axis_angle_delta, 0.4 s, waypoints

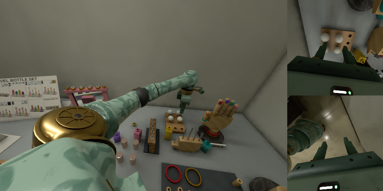R 331 -377 144, -1 0 -100, 51 -86 0, 54. L 592 367 128, -1 0 -100, -73 -68 1, 50. Base. Head 58 34. Camera 124 75 564, 44 70 -56, 85 -53 0

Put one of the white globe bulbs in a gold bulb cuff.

right position: 0.0 0.0 0.0
left position: 2.2 2.0 -1.4; rotation: 0.00 -0.02 1.00 33.9
head: -0.2 0.0
